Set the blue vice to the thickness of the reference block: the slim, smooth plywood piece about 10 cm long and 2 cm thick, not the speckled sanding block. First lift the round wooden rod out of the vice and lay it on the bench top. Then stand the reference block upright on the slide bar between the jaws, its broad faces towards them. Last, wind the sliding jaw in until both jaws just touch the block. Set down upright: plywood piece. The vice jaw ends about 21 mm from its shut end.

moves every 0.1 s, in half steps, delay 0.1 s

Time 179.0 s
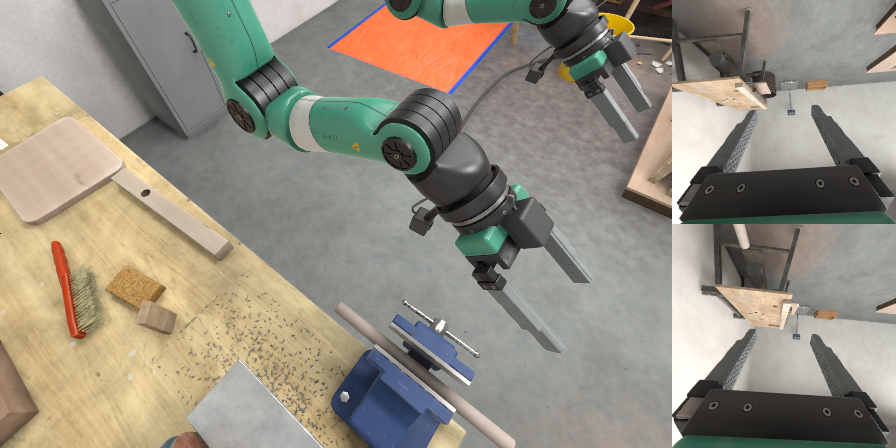C559 R558584270566554447563500578080e471565340 L621591347565554447563500578080e533565418

hold
R500506506 L494504498500502500500
R502514513497502500500 L484510497498506499500
R501530527491504498500 L463522495500514497500
R497548544484506494500 L438536492501522496500
R486556554475506489500 L414548490501528496500
R475554557468506486500 L397558492501532496500
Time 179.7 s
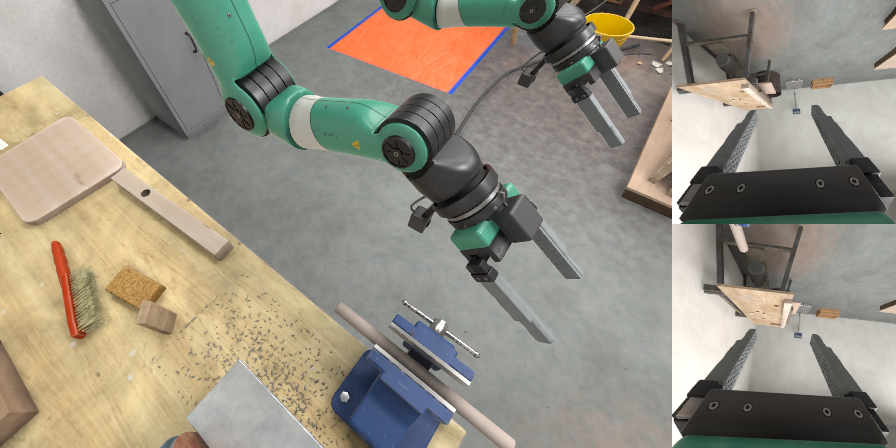C559 R558588273565551443565502576080e469566343 L616594346563553443568499574080e530567420

R468538554464500480500 L386560493500534497500
R466524553464492477470 L380560496503534500500
R468518557470480480500 L378558499504534501500
R470520564476470482500 L375558502505536504500
R471518565483462486500 L378554502505536507500
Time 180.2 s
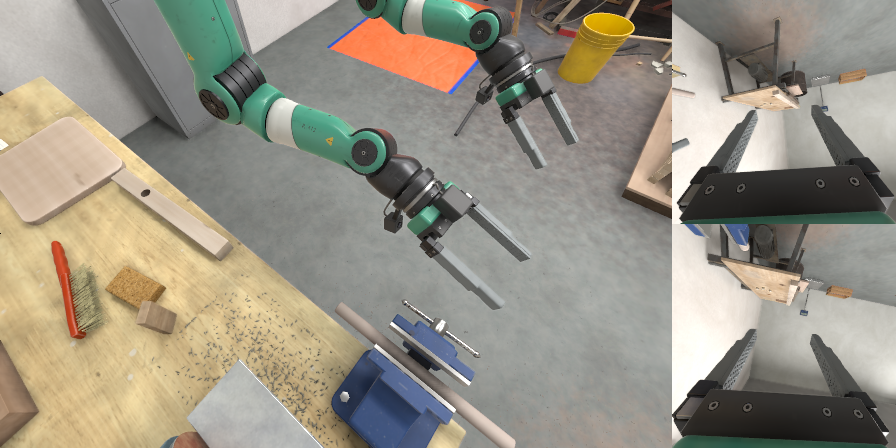C559 R552597284571527435565512575076e455569354 L593606345549553431583497556080e518569430

R471514562488460487500 L384546501506534508500
R475502555492458488500 L406534499506528508500
R480502551501458493500 L432522500505522507500
R487510547509460502500 L459514499503514505500
R491522542515462513500 L480506499500508503500
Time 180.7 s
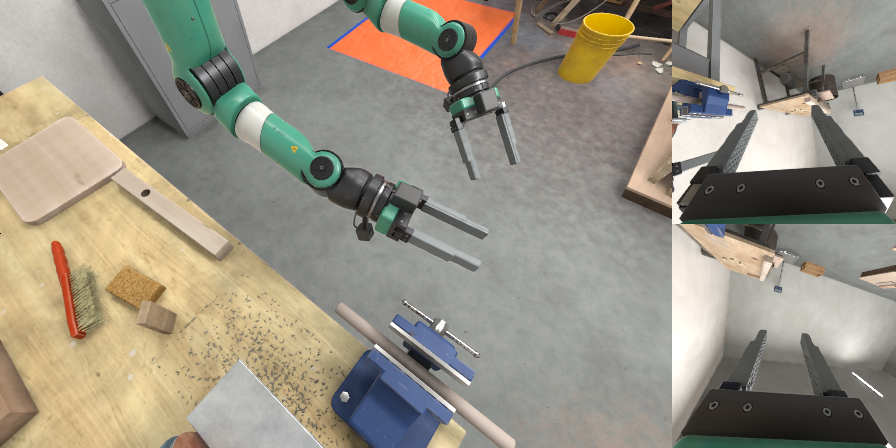C559 R546598296588514455543514589050e446569360 L570616345530558424593499536080e512569436

R492528538518466523500
R490530533518470528500
R488526529520474532500
R488520524517476535500
R488514521516478537500
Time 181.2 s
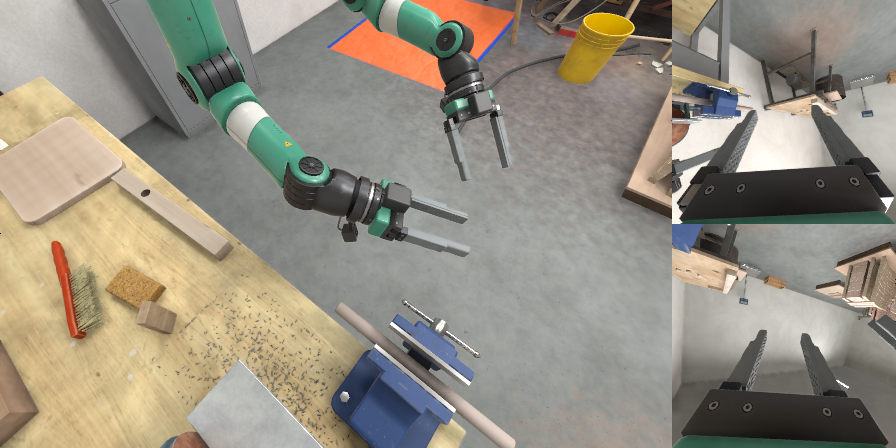C559 R544603305593531480519507598050e447569361 L568616345526559423595500533080e511569437

R488508521514482536500
R487504518511488530500
R491500514506492524500
hold
hold
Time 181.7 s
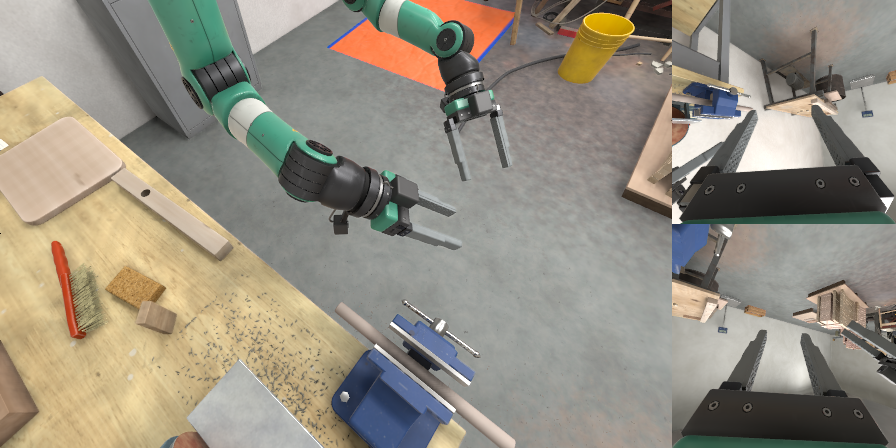C559 R541605309584553495506500600050e450569358 L568616345526559423595500533080e511569437

R499500502500498503500
hold
hold
hold
B500500499
B502501492
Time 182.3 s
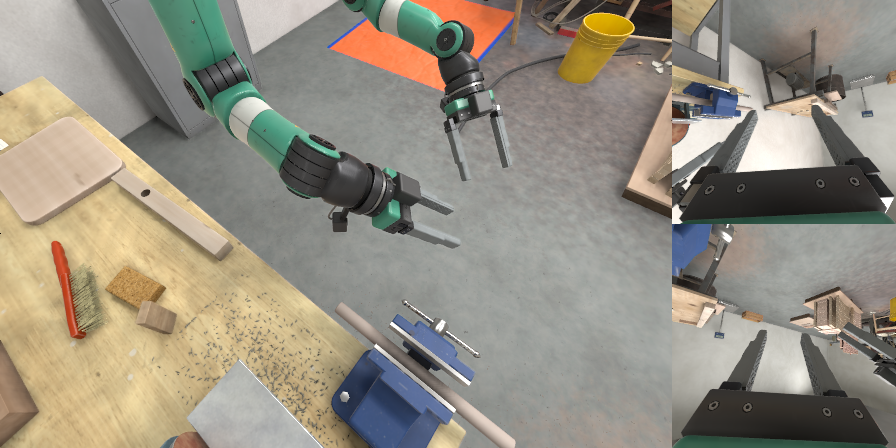C559 R541605309583556496504500600050e450569357 L568616345526559423595500533080e511569437

B505503480
B508505466
B511507453
B513508442
B515509434
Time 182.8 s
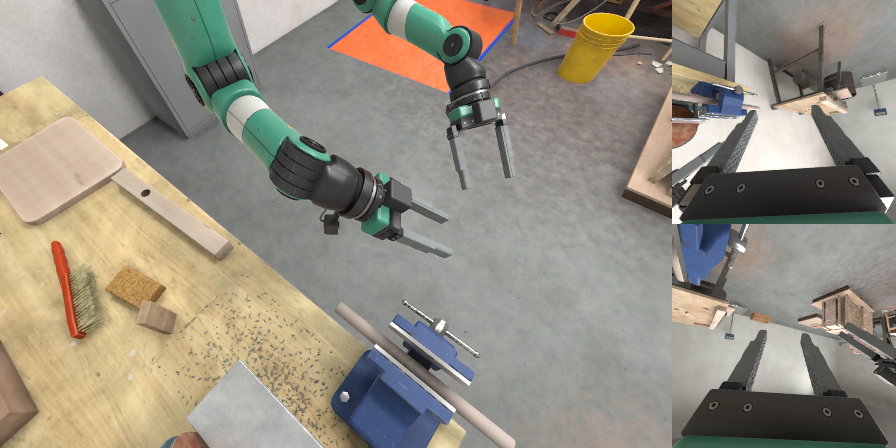C559 R536605304582556489513500599050e451569360 L567616337520559421597500524080e518569434

B517510427
B518510423
B519510421
B519510422
B518510425
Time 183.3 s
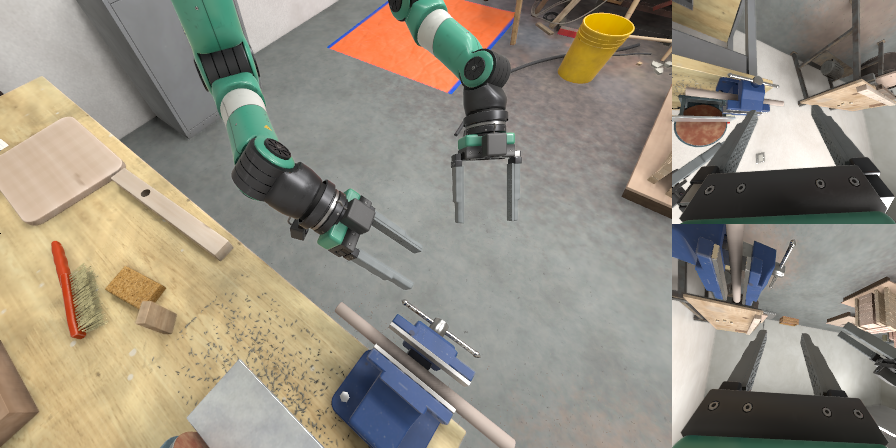C559 R521605291576556468538500592050e453569367 L559616315499559419600500498080e537569421

B516509432
B513508440
B511507451
B508505463
B505503477
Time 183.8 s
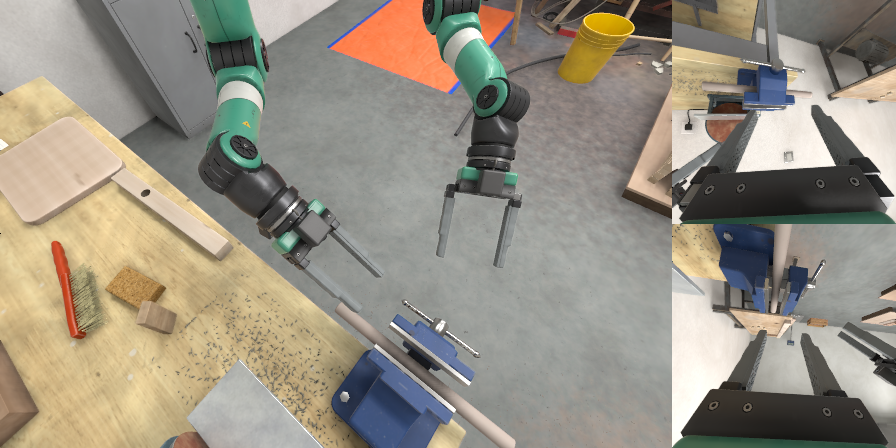C559 R505605283567556451559500581050e456569373 L547616298480559422597500475080e551569406

R500500500 B502501490
hold
hold
hold
hold
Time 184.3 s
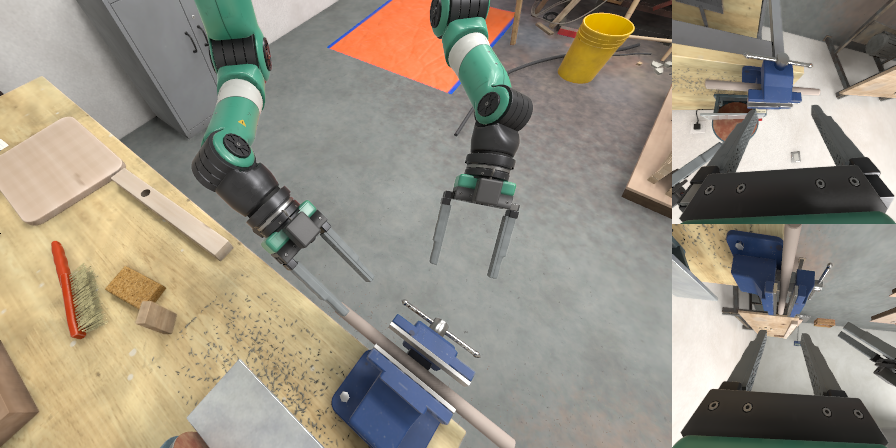C559 R502605282565556448562500578050e457569374 L545616295476559423596500471080e553569403

hold
R500508500e500508500 L500508500e500508500
R500524500e500524500 L500524500e500524500
R500542500e500540500 L500542500e500540500
R500558500e500550500 L500558500e501550498
R500564500e500552500 L500562500e500554497
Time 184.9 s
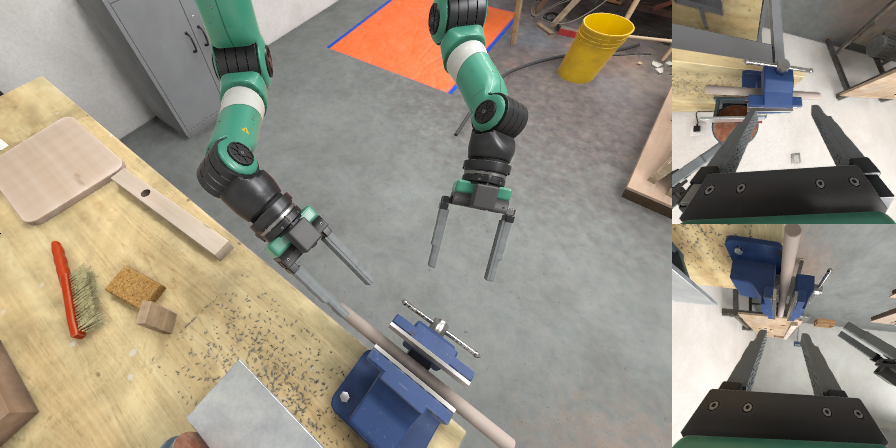C559 R502610282565556448562500578050e457572374 L545621295476559423596500471080e553572403

R500560500e500554500 L500560500e501554498
R500556500e500554500 L500556500e500554500
R500552500e500554500 L500554500e500554500
R500554500e500554500 L500554500e500554500
R500552500e500554500 L500552500e500554500
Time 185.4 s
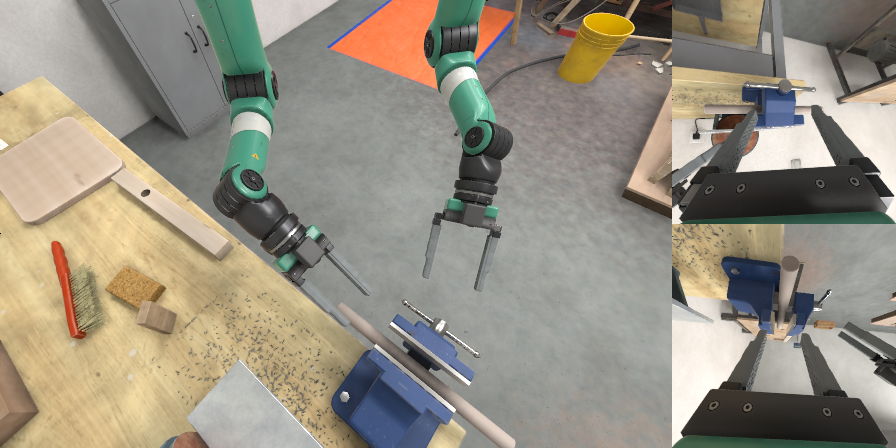C559 R502622282565556448562500578050e457583374 L545633295476559422596500471080e553583402

R500548500e500554500 L500548500e500554500
R500536500e500550500 L500536500e500550503
hold
hold
hold
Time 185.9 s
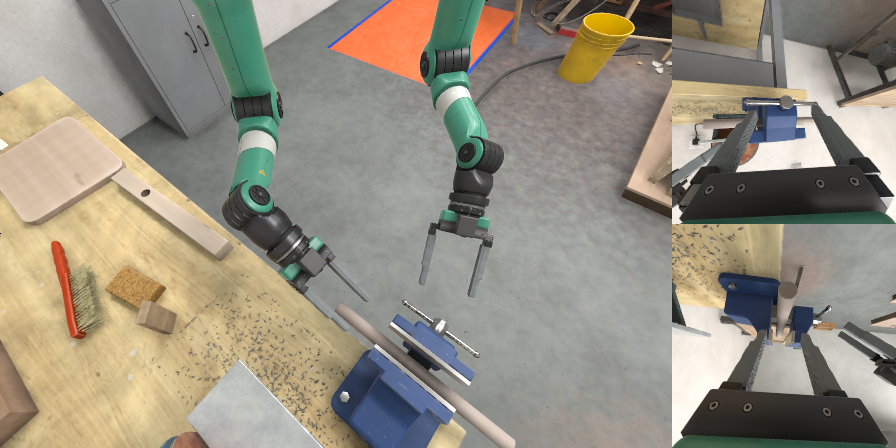C559 R502630282565556448562500578050e457594374 L545641295476559422596500471080e553594403

hold
R504508495
R509518492500502500500
R518536481
R528552474500504500500
R531558469
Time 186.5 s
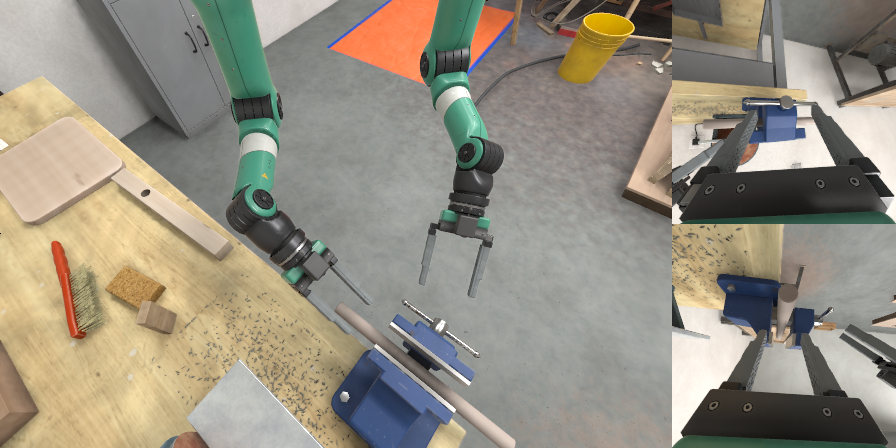C559 R503632281564556448563500578050e457594373 L545641295476559422596500471080e553594403

R533556470500504500500
R527546478 L500500500
R519534484
hold
R504508495
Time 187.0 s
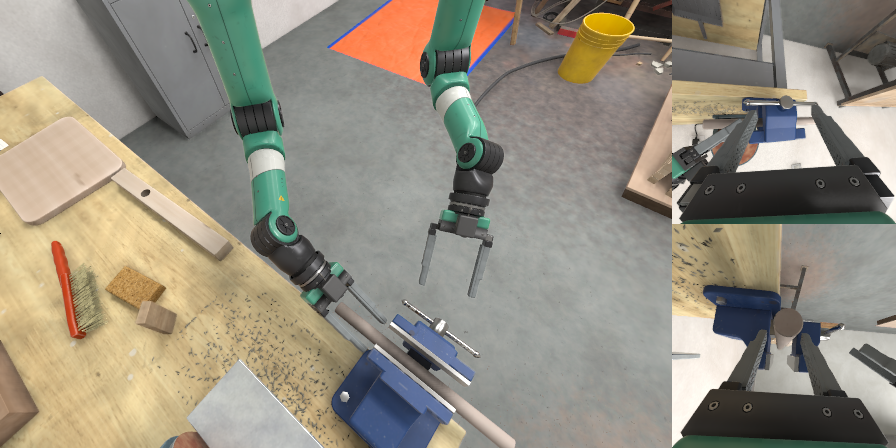C559 R509643275563556447564500577050e458594366 L545641295476559422596500471080e553594403

R501502498
R500500500500500500460
R500500500500500500460
R500500500500500500460
R500500500500500500460
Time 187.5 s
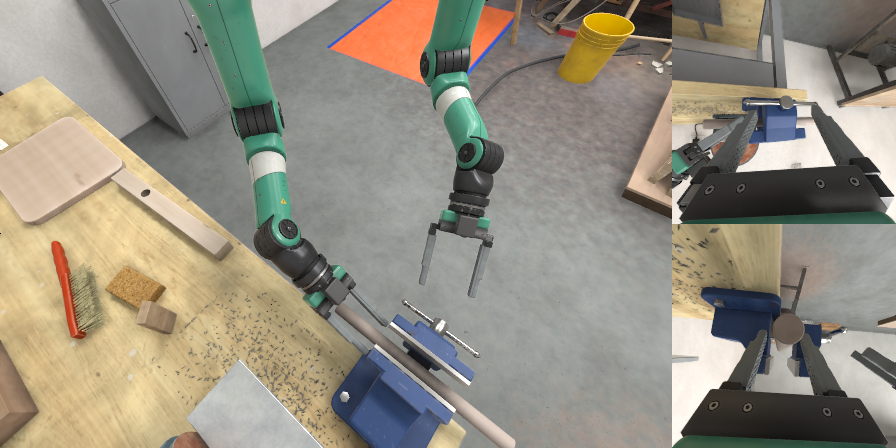C559 R510644275563556447564500576043e458594365 L545641295476559423596500471080e553594403

R500500500500500500471
hold
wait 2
R502490501
R500476503
R498452506
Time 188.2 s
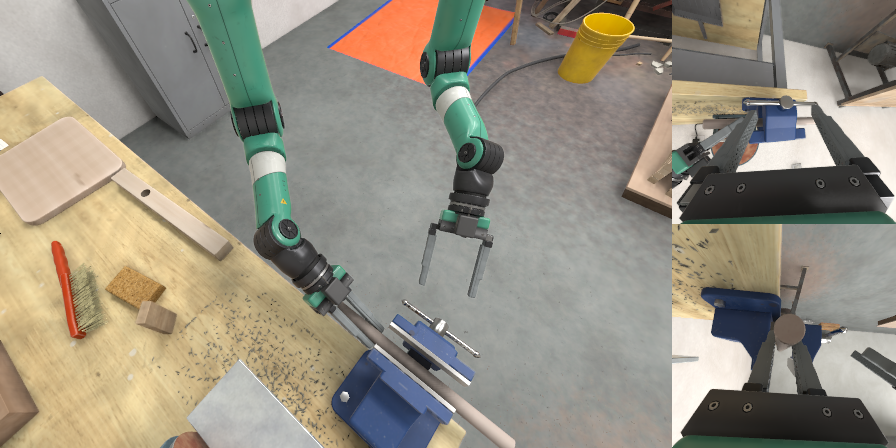C559 R510644275563556447564500576022e458594365 L545641295476559423596500471080e553594403

R495430509
R492416509
R491412508
R492428506
R493448505
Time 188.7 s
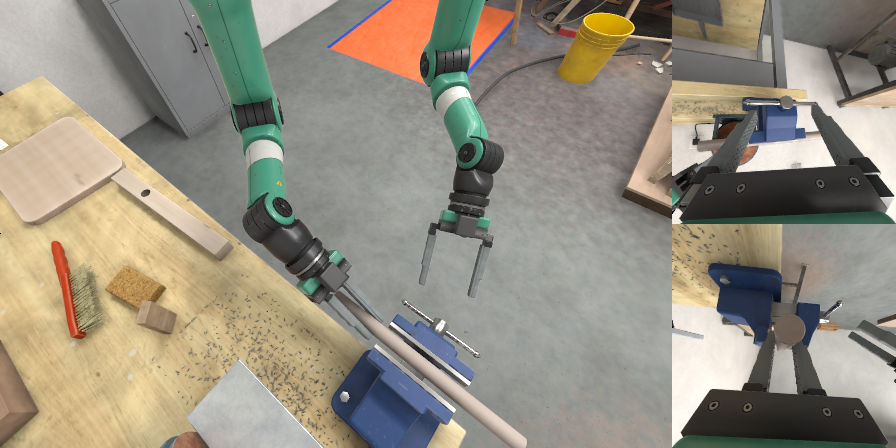C559 R509630276563557447564500576022e458594369 L545641295476559423596500471080e553594403

R497472503
hold
hold
hold
R487500500
